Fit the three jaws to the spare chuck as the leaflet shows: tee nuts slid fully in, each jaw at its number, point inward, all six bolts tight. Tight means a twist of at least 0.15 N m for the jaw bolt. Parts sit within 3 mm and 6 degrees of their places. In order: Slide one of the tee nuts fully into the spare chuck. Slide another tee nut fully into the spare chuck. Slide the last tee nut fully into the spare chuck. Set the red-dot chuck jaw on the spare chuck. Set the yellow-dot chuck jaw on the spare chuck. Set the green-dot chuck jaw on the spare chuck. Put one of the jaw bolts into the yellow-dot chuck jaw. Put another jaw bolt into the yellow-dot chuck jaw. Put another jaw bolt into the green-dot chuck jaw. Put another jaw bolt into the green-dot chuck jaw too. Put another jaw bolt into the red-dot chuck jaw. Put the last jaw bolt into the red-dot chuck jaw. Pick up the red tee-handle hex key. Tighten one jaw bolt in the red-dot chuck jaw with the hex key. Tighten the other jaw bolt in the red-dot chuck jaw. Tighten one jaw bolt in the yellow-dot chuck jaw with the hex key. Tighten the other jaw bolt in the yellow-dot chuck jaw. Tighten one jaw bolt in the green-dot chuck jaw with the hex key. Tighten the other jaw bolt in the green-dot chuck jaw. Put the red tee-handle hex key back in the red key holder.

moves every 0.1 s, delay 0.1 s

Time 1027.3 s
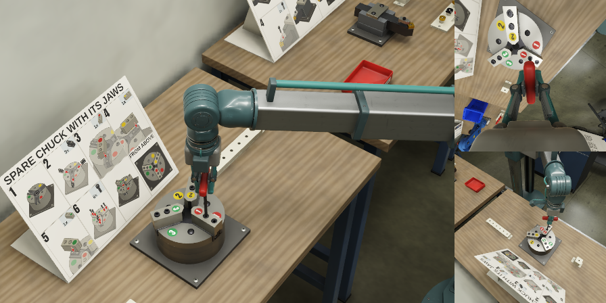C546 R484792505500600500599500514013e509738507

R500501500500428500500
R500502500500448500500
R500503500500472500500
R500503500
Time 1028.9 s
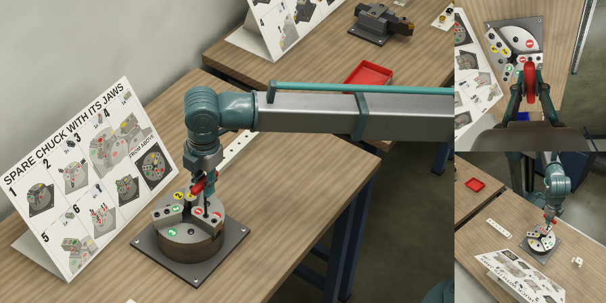C546 R484794505500600500570500428013e509740507

R500502500500574500500
R500502500500575500500
R500502500500575500500
R500502500500575500500
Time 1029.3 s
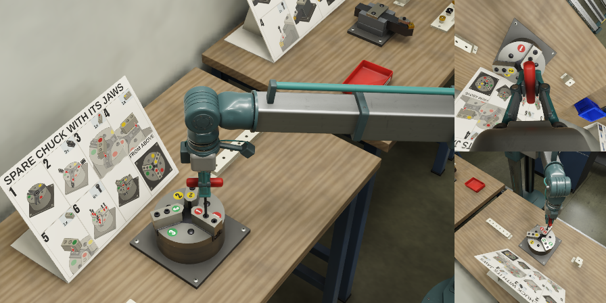C546 R485794505500600500479500402013e509740507

R500502500500575500500
R500502500500575500500
R500502500500575500500
R500502500500574500500
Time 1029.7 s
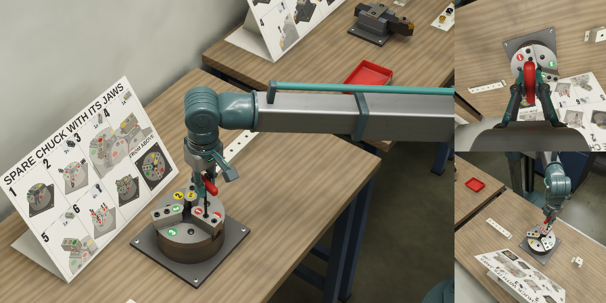C546 R485794505500600500411500454013e509740507

R500502500500574500500
R500502500500575500500
R500502500500575500500
R500502500500575500500
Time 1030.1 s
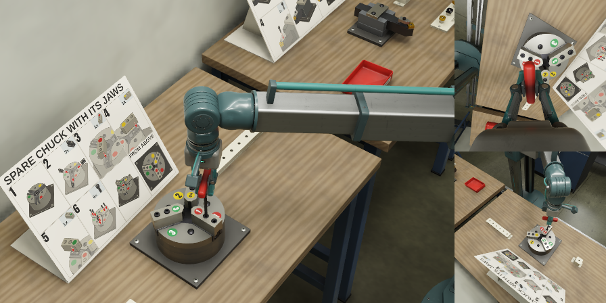C546 R485794505500600500407500538013e509740507

R500502500500571500500
R500502500500551500500
R500502500500528500500
hold
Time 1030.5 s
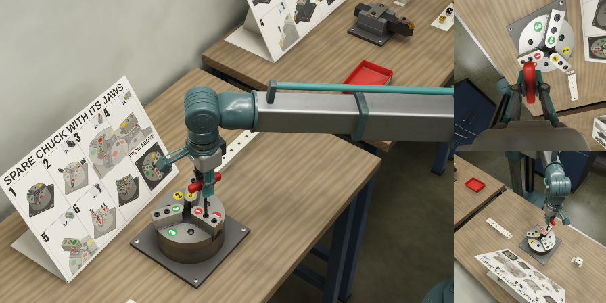C546 R485794505500600500455500589013e509740507

hold
hold
hold
R500502500500495500500
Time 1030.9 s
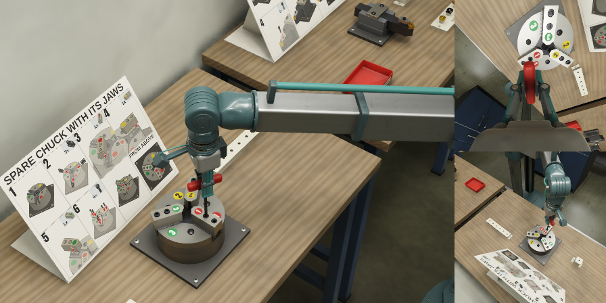C546 R485794505500600500460500591013e509740507

R500501500500489500500
R500498500500489500500
R499494500
R499489500
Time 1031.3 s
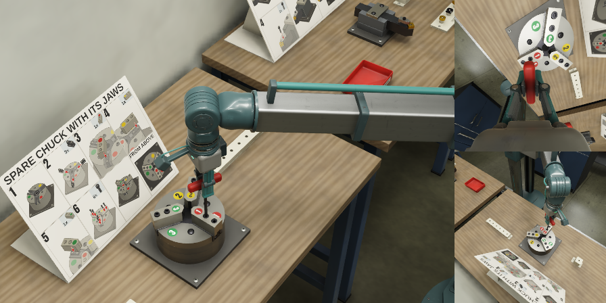C546 R485794505500600500452500588013e509740507

R500487500500495500500
R500487501500475500500
R499488502500452500500
R498490505500435500500
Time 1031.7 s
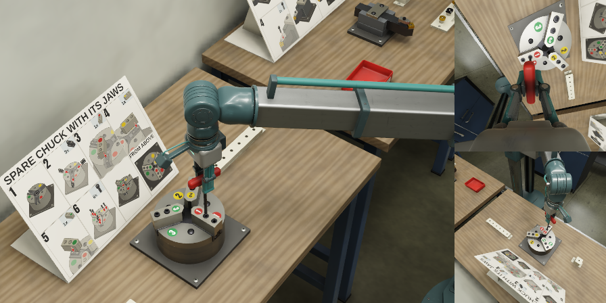C546 R484789506500600500431500573013e509736508

R497492507500428500500
R496494509500426500500
R496496510500425500500
R495497511500425500500
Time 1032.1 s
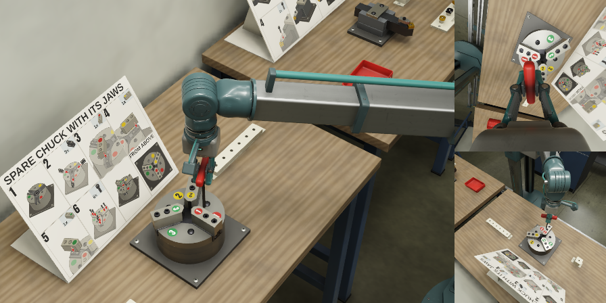C546 R483787508500600500400500496013e508733510

R495498511500425500500
R495498511500426500500
R496499511500426500500
R496499511500425500500
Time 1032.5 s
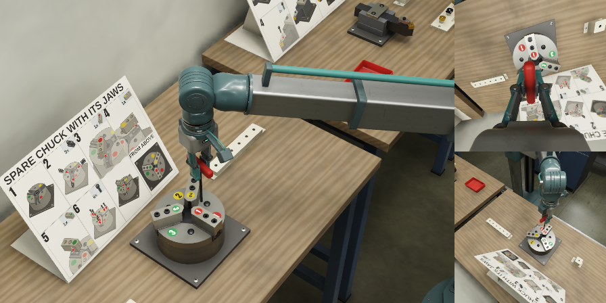C546 R482786512500600500438500421013e506733513

R495500511501425500500
R495500511501425500500
R495500511500425500500
R495500511500425500500
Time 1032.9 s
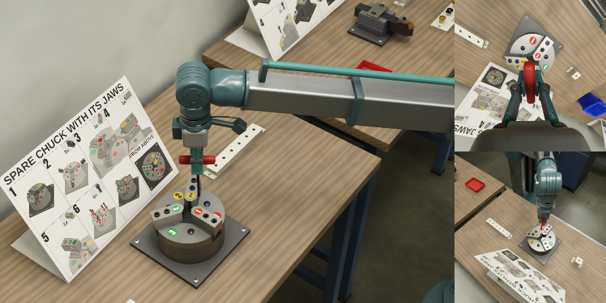C546 R480786516500600500521500402013e505733517

R495500511500425500500
R495500511500425500500
R496500511500425500500
R496500512500425500500
